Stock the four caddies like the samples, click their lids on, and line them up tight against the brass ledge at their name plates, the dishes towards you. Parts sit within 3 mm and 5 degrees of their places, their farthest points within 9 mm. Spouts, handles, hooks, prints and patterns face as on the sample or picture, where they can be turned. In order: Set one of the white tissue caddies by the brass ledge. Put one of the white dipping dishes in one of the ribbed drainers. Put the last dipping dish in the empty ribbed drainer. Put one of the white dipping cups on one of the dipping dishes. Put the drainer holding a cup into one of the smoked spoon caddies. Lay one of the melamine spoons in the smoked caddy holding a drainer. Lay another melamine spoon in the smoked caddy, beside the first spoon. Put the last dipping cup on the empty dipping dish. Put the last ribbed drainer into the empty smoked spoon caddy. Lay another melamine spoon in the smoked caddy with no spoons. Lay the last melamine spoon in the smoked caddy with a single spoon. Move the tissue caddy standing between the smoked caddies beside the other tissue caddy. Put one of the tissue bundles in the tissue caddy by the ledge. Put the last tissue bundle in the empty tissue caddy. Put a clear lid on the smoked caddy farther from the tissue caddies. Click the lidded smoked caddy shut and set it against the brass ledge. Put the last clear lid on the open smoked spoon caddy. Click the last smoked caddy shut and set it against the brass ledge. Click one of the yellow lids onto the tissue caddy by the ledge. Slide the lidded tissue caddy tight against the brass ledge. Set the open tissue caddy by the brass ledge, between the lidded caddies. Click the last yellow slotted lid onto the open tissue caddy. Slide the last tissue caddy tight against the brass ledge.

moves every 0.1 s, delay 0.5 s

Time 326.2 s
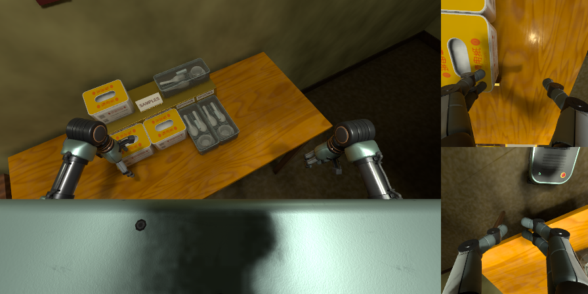C566 R593672312499600500401499490023t500480646i512519647m488519647e604615233 L413671312500600500548500412097t500557646i512444647m488444647e402616234 E500565

L500500499
hold
hold
hold
hold
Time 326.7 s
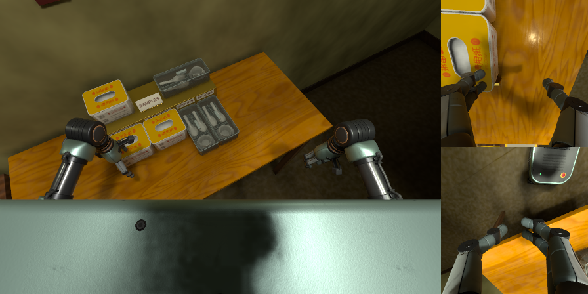C566 R593672312499600500401499490023t500480646i512519647m488519647e604615233 L413671312500600500548500412097t500557646i512444647m488444647e402615233 E500565

hold
hold
hold
hold
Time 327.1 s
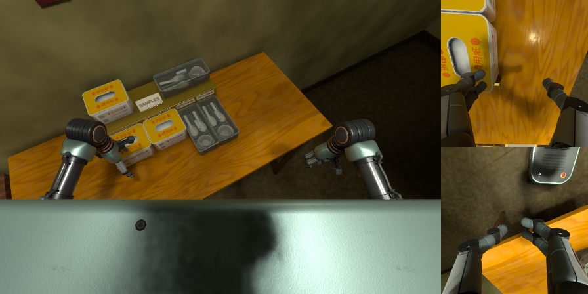C566 R593672312499600500401499490023t500480646i512519647m488519647e604615233 L413671312500600500548500412097t500557646i512444647m488444647e402615233 E500565

hold
hold
hold
hold
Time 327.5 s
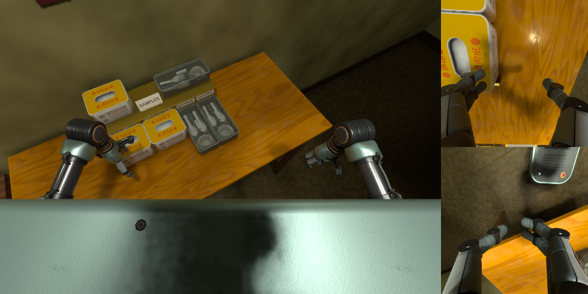C566 R593672312499600500401499490023t500480646i512519647m488519647e604615233 L413671312500600500548500412097t500557646i512444647m488444647e402615233 E500565

done
